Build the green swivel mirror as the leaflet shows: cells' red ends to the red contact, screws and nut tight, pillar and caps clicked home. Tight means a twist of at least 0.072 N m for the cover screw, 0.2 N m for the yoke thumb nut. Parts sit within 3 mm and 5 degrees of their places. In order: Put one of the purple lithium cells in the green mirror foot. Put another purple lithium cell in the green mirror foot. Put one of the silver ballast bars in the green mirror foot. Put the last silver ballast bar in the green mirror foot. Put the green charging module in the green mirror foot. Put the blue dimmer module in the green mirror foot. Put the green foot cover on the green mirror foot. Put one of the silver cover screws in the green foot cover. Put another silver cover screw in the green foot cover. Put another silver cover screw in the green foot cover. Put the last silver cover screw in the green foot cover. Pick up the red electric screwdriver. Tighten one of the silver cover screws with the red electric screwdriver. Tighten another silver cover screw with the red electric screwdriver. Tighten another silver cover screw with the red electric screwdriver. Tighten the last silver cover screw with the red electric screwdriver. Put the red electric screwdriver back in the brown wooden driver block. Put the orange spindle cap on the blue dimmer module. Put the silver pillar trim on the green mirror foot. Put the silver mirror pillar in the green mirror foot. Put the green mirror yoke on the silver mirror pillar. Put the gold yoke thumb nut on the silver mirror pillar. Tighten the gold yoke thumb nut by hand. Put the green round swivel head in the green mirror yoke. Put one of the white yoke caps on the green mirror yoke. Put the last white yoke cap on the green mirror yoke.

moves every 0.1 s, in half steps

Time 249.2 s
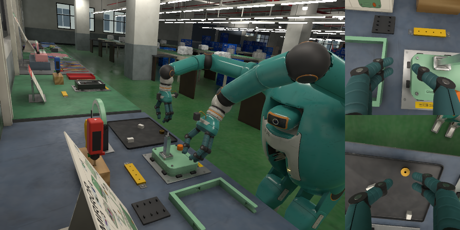C518 R497598532499600500564501424037t500472645i512527647m488527646e552526582 L524593431454584472449501586036t500527646i512474647m488474647e579506388

L504562401546500427500
L502554422537500441500
L501540449526502458500
L502524473513502477500
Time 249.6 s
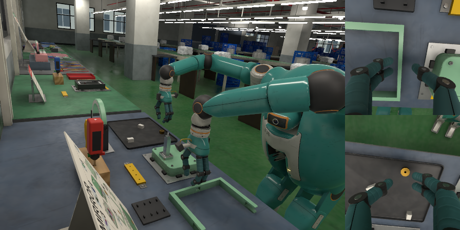C518 R497598532499600500564501424037t500472645i512527647m488527646e552526582 L526606414498600500449500586036t500527646i512474647m488474647e583520372

hold
hold
L502500500500500500500
L500502500t500496500i500504500m500503500
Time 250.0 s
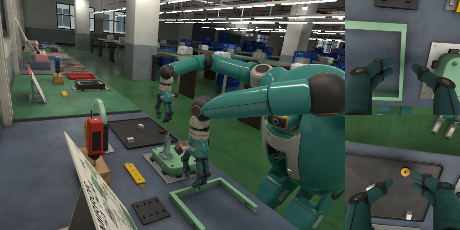C518 R497598532499600500564501424037t500472645i512527647m488527646e552526582 L526606413500600501449499586036t500527646i512474647m488474647e583521372

L500510500t500495500i500505500m500505500
L502520502498500498500t500495500i500505500m500505500
L502532502t500497499i500502499m500502499
L500540500t500492497i500506498m500506498
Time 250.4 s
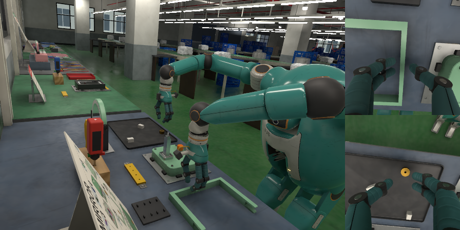C518 R497598532499600500564501424037t500472645i512527647m488527646e552526582 L527611413501600500449501586025t500521645i512479646m488479646e582523373

L500536500t500498500i500502500m500501500
L500524498t500495499i500504500m500504500
L502514500t500503501i500498501m500499501
Lt500503501
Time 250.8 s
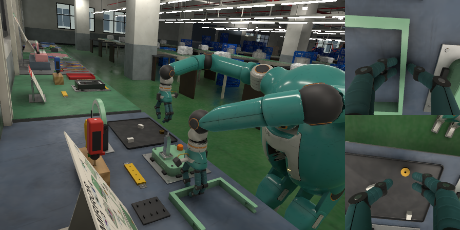C518 R497598532499600500564501424037t500472645i512527647m488527646e552526582 L527616413501600500449501586020t500518644i512482646m488481646e582527373

hold
hold
Lt500497500i500503500m500503500
Lt500495500i500505500m500504500
Lm500504500
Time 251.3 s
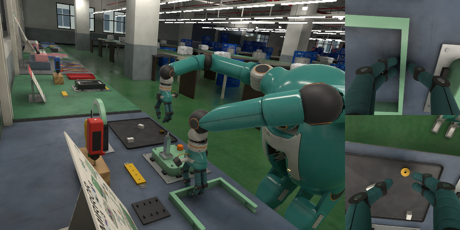C518 R497598532499600500564501424037t500472645i512527647m488527646e552526582 L527616413500600500449501586017t500517645i512483646m488483646e582527373

Lt500495500i500505500m500504500
Lt500495500i500505500m500504500
Lt500495500i500505500m500504500
Lt500495500i500505500m500504500
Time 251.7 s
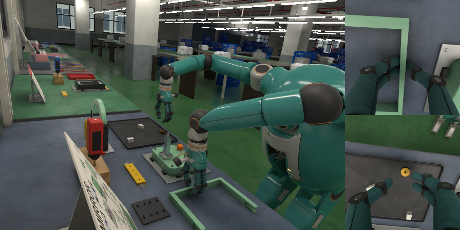C518 R497598532499600500564501424037t500472645i512527647m488527646e552526582 L527616413500600500449501586008t500513646i512488647m488487646e582527373

Lt500501500i500505500m500504500
Li500500499m500502500
Lt500490496i500507497m500506498
Lt500479490i500513493m500512494
Lt500472485i500520491m500518491
Lm500518491
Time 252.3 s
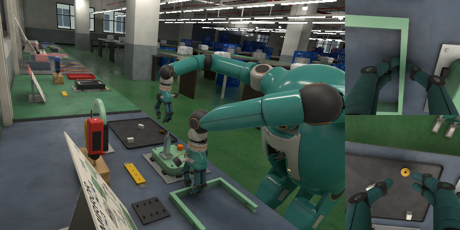C518 R497598532499600500564501424037t500472645i512527647m488527646e552526582 L527616413500600500449501586004t500510645i512489646m488489646e582527373

Lt500475486i500520491
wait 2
L500476500
L501452504498502502500
L508434527489516515500
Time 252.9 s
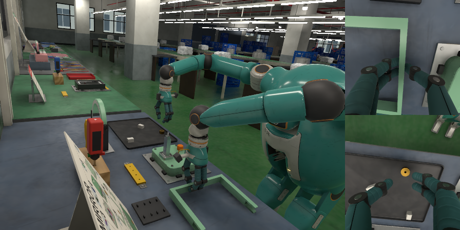C518 R497598532499600500564501424037t500472645i512527647m488527646e552526582 L527611413499600499449501586004t500510645i512489647m488489646e582524373

L518426555477534525500t500477487i500521490m500519491
L525434581465548536500e490416551
L530452594456554542500m500520489
L531458598449556539500
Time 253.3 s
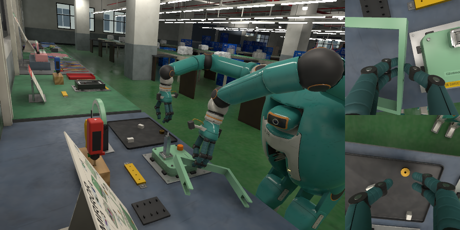C518 R497598532499600500564501424037t500472645i512527647m488527646e552527582 L531597429470593480479514597004t500509644i512489647m488489647e581507383

L529458596442554537500
L512460587436550534500
L489460574433544533500
L457460556429540529500
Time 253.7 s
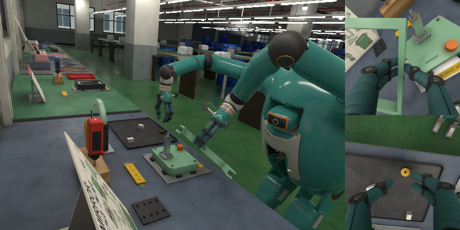C518 R497598532499600500564501424037t500472645i512527647m488527646e552526582 L532587447436565460506556583004t500509644i512489647m488489646e576499415

L431462543424534526500
L417462534421526525500
L412464531418520526500
L410476529417514524500
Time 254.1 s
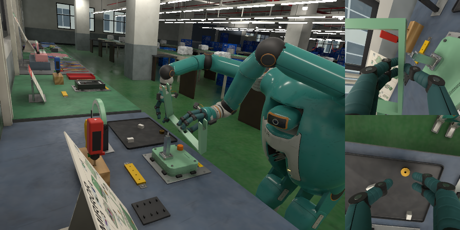C518 R497598532499600500564501424037t500472645i512527647m488527646e552526582 L515578455416522450504594534004t500510644i512489647m488489646e578506442

L419492525426508520500e496602556
L448518515452504512500e484602512
L478540503479502507500e486578493
L493530497492502502500t500478488i500522488m500520490
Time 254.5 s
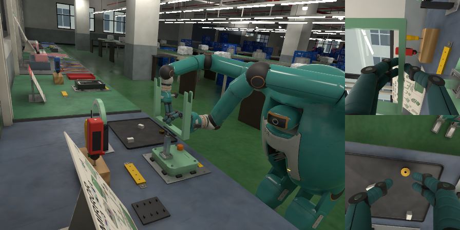C518 R497598532499600500564501424037t500472645i512527647m488527646e552526582 L503579460414494450495600498004t500510644i512489647m488489646e577525449

hold
L500500498
hold
hold
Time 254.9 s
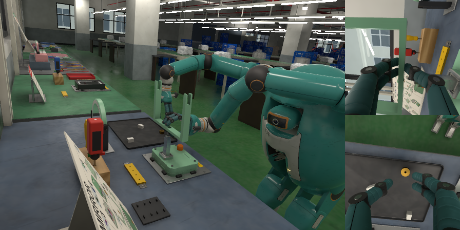C518 R497598532499600500564501424037t500472645i512527647m488527646e552526582 L503582460413493451494600496004t500510645i512489647m488489646e577527449

hold
L495506497498498502500
L491512494497496503500e496528491
L493522495e493538485
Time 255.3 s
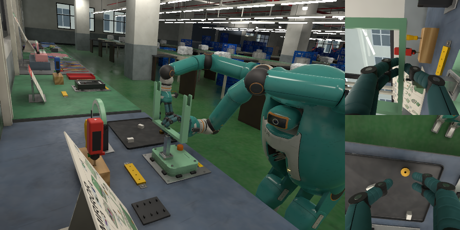C518 R497598532499600500564501424037t500472645i512527647m488527646e552526582 L502583459414491450493600495004t500510645i512489646m488489646e576530448

L497526497e496532491
L502518500
L502506500
hold
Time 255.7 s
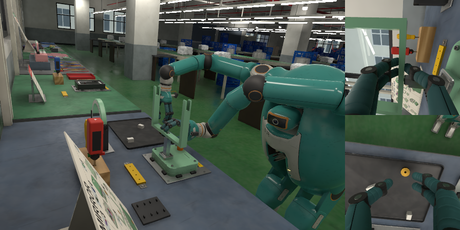C518 R497598532499600500564501424037t500472645i512527647m488527646e552526582 L501587459414491449493600494004t500510645i512489646m488489646e576534447

hold
hold
L500504500
L500508500
L500510500
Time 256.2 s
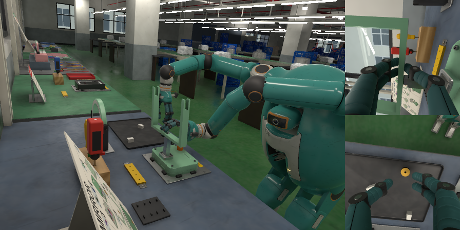C518 R497598532499600500564501424037t500472645i512527647m488527646e552526582 L501587458414491449493600494004t500510644i512489646m488489646e576535447

L500512500
L500514502
L502516502t500479489m500523489
L500500500500500500500
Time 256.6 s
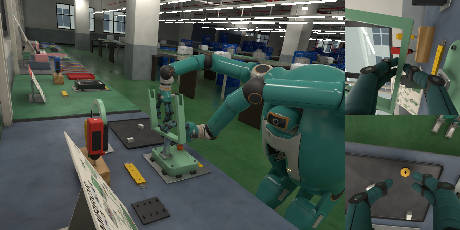C518 R497598532499600500564501424037t500472645i512527647m488527646e552526582 L501588458414490449492600494004t500508644i512489646m488486647e576536447

Lt500481490m500526487
hold
hold
hold
hold
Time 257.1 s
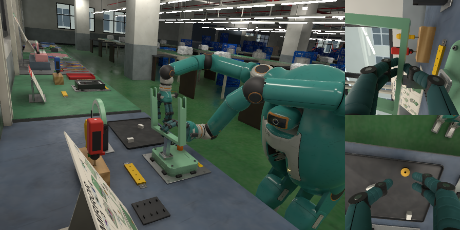C518 R497598532499600500564501424037t500472645i512527647m488527646e552526582 L501588458414490449492600494004t500509644i512489646m488487647e576536447

hold
L500498500
L498496500
L498494500
L500492500i500523488m500522488
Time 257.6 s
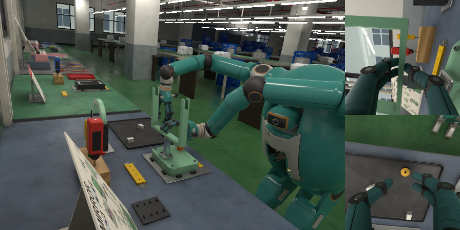C518 R497598532499600500564501424037t500472645i512527647m488527646e552526582 L501587459414491449493600494004t500510645i512489646m488489646e576535447

hold
hold
Lt500478488i500521489m500519490
hold
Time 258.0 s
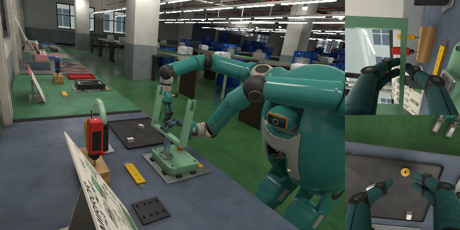C518 R497598532499600500564501424037t500472645i512527647m488527646e552526582 L501587458414491449493600494004t500511645i512490646m488490645e576534447

L500500500500500498500
L504498501504504491500
L508496500509506484500
L506496501507506486500
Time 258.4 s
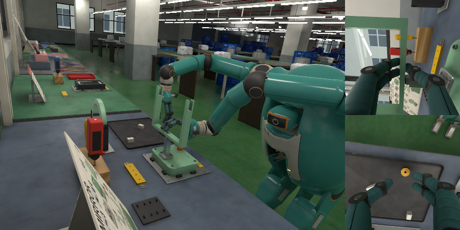C518 R497598532499600500564501424037t500472645i512527647m488527646e552526582 L502586459413498451499600497004t500511645i512490646m488490645e575530445

hold
hold
L500500500
hold
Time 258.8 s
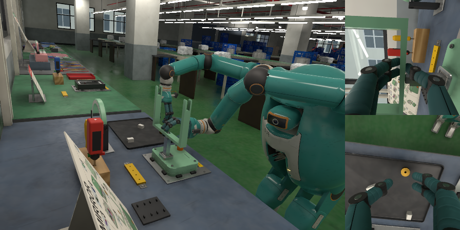C518 R497598532499600500564501424037t500472645i512527647m488527646e552526582 L502586459412501452501600499004t500511645i512490646m488490645e575528444

L500504500
L500508500
L500510500
L500508500
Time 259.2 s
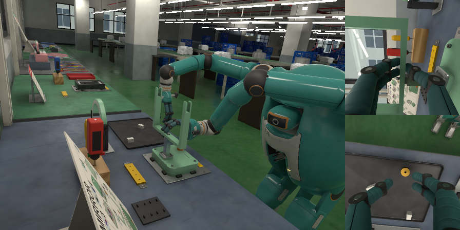C518 R497598532499600500564501424037t500472645i512527647m488527646e552526582 L502588459412501452501600499004t500511645i512490646m488490645e575529444

L500508500
L502510500
hold
hold
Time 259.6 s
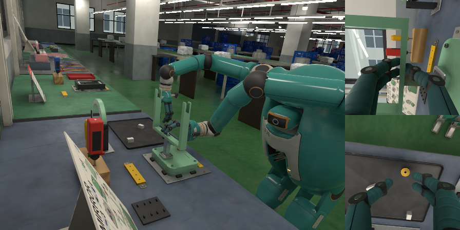C518 R497598532499600500564501424037t500472645i512527647m488527646e552526582 L502589459412500452501600499004t500511645i512490646m488490645e575530445

R501516496 Lt500483492i500516493m500515494
R502530491 Lt500494498i500506498m500505498
R500536492500500498500 Lt500501500i500499500m500499500
R501534496 L503502503t500502500i500498500m500498500
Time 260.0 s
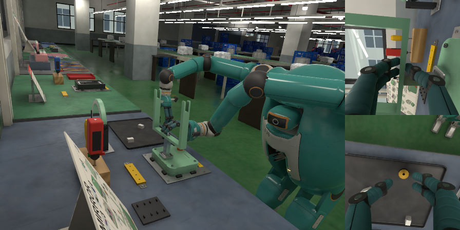C518 R497603531500600500564500424037t500472645i512527647m488527646e551529581 L502589459412501452501600499006t500512646i512489646m488488646e575530445

R502522498 L521500512t500503499i500497499m500498499
L546498517504498499500t500504499i500497499m500497499
L570490491523496493500t500509500i500492500m500492500
L585480455544492485500i500493501m500493501
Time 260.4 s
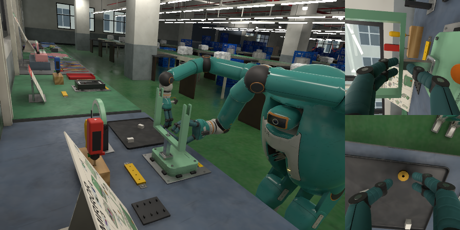C518 R498606531500600500564500424037t500472645i512527647m488527646e550530581 L514588458413510451505599510019t500518645i512482646m488482646e575526444

L589470426559490479500e487398390
L585466408565486478500
L567464400565480478500
R500502500 L551468393564476476500
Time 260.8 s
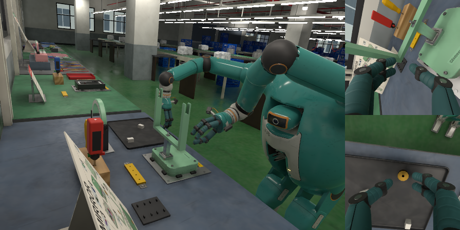C518 R498606531500600500564500424037t500472645i512527647m488527646e550530581 L531582439423547456517581556026t500522645i512479647m488479646e574506414

L538468388562474475500
L528468384560470473500
L525468378557464471500
L524468374556460468500e619486346
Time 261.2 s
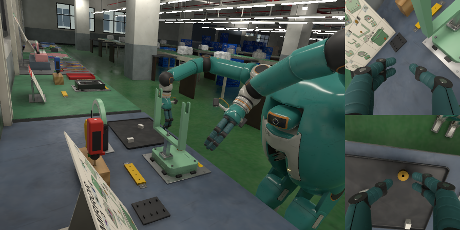C518 R497606531500600500564500424037t500472645i512527647m488527646e550530581 L538576413447578468512545589026t500522645i512479647m488479646e591497373

Re500498500 L524468374552456466500e621492378
L524466372549454463500e608506410
L524470374545452460500e584516435
L525468376538450459500e559514459
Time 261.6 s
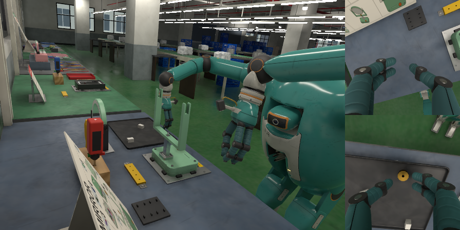C518 R497606531500600500564500424037t500472645i512527647m488527646e550530581 L544569386480597487485510598026t500522645i512479647m488479646e614498352

L523480397531456465500e532514477
L517498425523468473500e514514487
L509506455513482483500
hold
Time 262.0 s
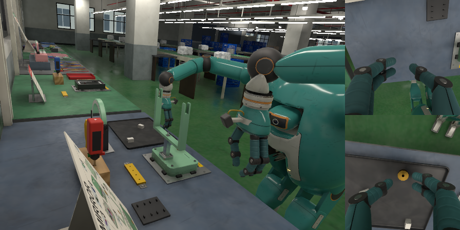C518 R497606531500600500564500424037t500472645i512527647m488527646e550530581 L548568371499600500466500594026t500522645i512479647m488479646e619501348

L502502498500498498500
hold
L500500500
R500512500
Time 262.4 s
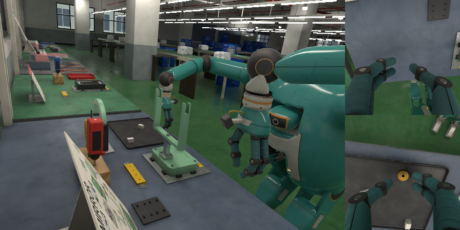C518 R497606531500600500564500424037t500472645i512527647m488527646e550530581 L548568371500600500465500594026t500522645i512479647m488479646e619501348

R500532500
R502542500
R500532500
R500518500
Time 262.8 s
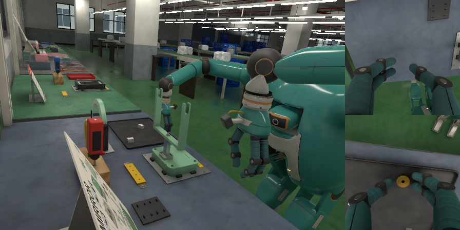C518 R497613531500600500564500423037t500472645i512527647m488527646e549533580 L548568371500600500465500594026t500522645i512479647m488479646e619501348

hold
hold
hold
Rt500504500i500495500m500495500
hold
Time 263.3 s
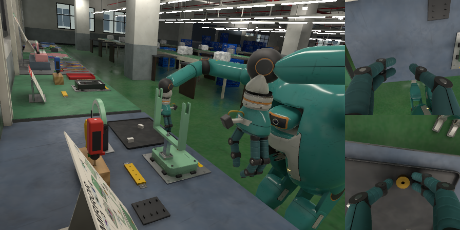C518 R498614531500600500564500423033t500474645i512525647m488525647e549533580 L548568371500600500465500594026t500522645i512479647m488479646e619501348

Rt500504500i500495500m500495500
Rt500504500i500495500m500495500
Rt500504500i500495500m500495500
Rt500504500i500495500m500495500
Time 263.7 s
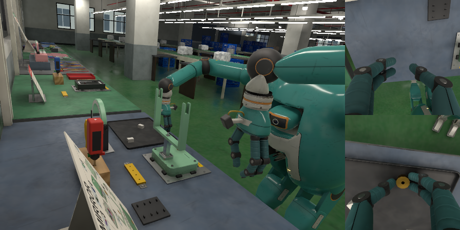C518 R498614531500600500564500423023t500479645i512519647m488519647e549533580 L548568371500600500465500594026t500522645i512479647m488479646e619501348

Rt500504500i500495500m500495500
Rt500502500i500495500m500495500
Ri500498499m500498499
Rt500505498i500497498m500497498
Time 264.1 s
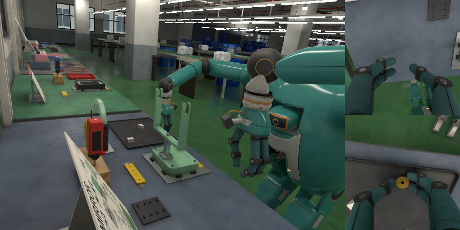C518 R498614531500600500564500423020t500479646i512517647m488517647e549533580 L548568371500600500465500594026t500522645i512479647m488479646e619501348

Rt500509497i500495498m500495498
Rm500495498
Ri500494498m500494498
Ri500493498
hold
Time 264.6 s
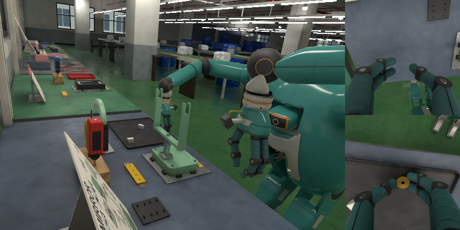C518 R498614531500600500564500423018t500481645i512517646m488517646e549533580 L548568371500600500465500594026t500522645i512479647m488479646e619501348

hold
R500492500
R500486498500498500500
R503480487500492502500
R508474472500482500500
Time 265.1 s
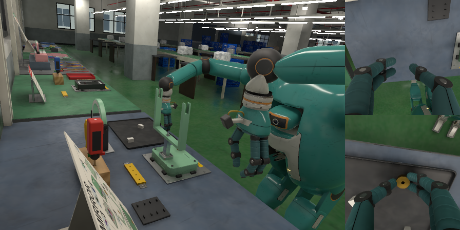C518 R498612530500600500565500424018t500481645i512517646m488516646e549532580 L548568371500600500465500594026t500522645i512479647m488479646e619501348

R516456441500464500500
R526440413500446500500
R530434400500436500500
R529432398500434498500e464488448
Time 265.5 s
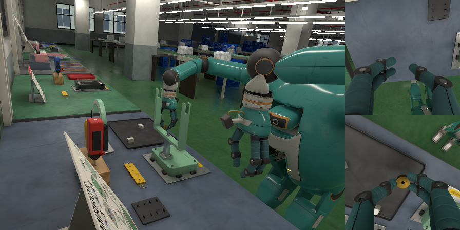C518 R503599513499600500589501455018t500481645i512516646m488516646e545531574 L548568371500600500465500594026t500522645i512479647m488479646e619501348

R531432395502434498500e463482442
R531432395502434500500
R529432396500434500500
R523430395500434500500
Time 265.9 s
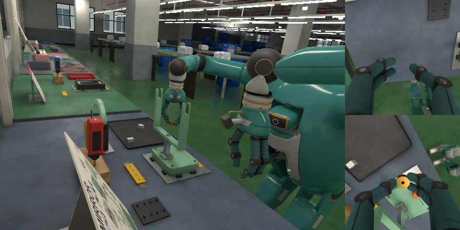C518 R510584490499600500600501504018t500481645i512516646m488516646e537528560 L548568371500600500465500594026t500522645i512479647m488479646e619501348

R516430394500434500500
R506430394500434500500
R488434396500436500500
R475442399500438500500
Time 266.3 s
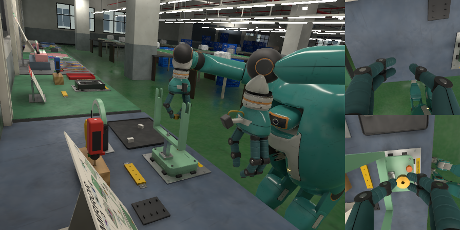C518 R511571470500600500588500547018t500481645i512516646m488516646e530524538 L548568371500600500465500594026t500522645i512479647m488479646e619501348

R467482413500448500500e494490403
R467526431500458502500e498506425
R478552462500476502500e500522461
R492552490e499524494
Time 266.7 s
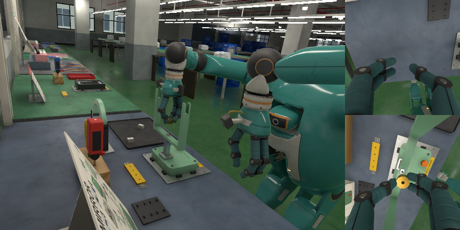C518 R505570452500600501566499576018t500481645i512516646m488516646e530524521 L548568371500600500465500594026t500522645i512479647m488479646e619501348

R498536502498500500500
hold
hold
hold
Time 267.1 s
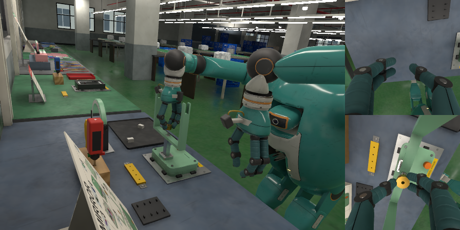C518 R504575452500600500565500576018t500481645i512516646m488516646e529527522 L548568372500600500465500594026t500522645i512479647m488479646e619501348

R502512500
R504520501
R504514501
hold
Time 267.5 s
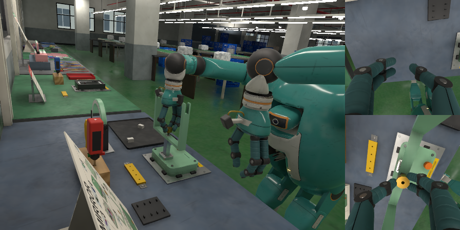C518 R505578452500600500565500576018t500481645i512516646m488516646e529528522 L548568371500600500465500594026t500522645i512479647m488479646e619501348

hold
R500502500
R500506500
R500508500
R500508500
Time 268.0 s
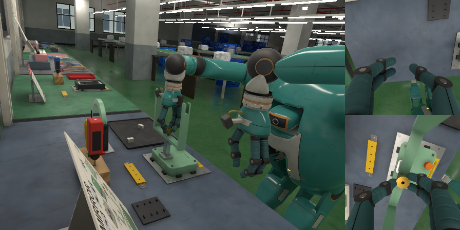C518 R505579452500600500565500576018t500481645i512516646m488516646e529529522 L548568371500600500465500594026t500522645i512479647m488479646e619501348

R500510500
R500510500
R500508500
R502504500
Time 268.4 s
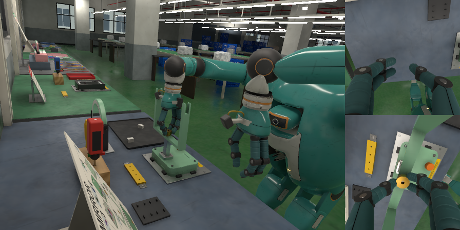C518 R505581452500600500565500576018t500481645i512516646m488516646e529530522 L548568371500600500465500594026t500522645i512479647m488479646e619501348

R500500500
R500500500
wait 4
R502500500500508500500
R502500500500546500500t500510496i500492497m500494498
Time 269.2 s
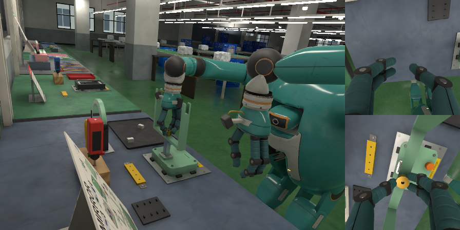C518 R505581452500600500566500575018t500481645i512516646m488516646e529530522 L548568371500600500465500594026t500522645i512479647m488479646e619501348

R500500502500588500500
R500500502498606500500t500511496
R502500502498612500500e501496504
R502500502498612500500
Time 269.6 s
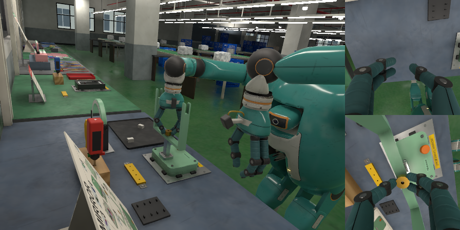C518 R505581452500600500600501510018t500481645i512516646m488516646e529530523 L548568371500600500465500594026t500522645i512479647m488479646e619501348

R502500502500614500500
R502500502500612500500
R502500502498610500500e498496502
R504500501498612500500
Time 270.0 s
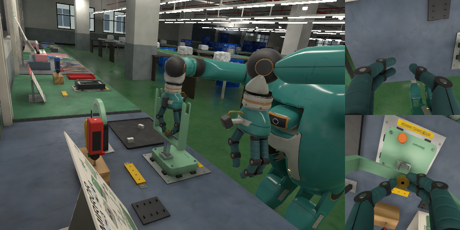C518 R505581452499600500573501431018t500481645i512516646m488516646e529530523 L548568371500600500465500594026t500522645i512479647m488479646e619501348

R504500501498612500500
R504500501498610498500
R504500501498612498500e500496500
R504500501500612500500
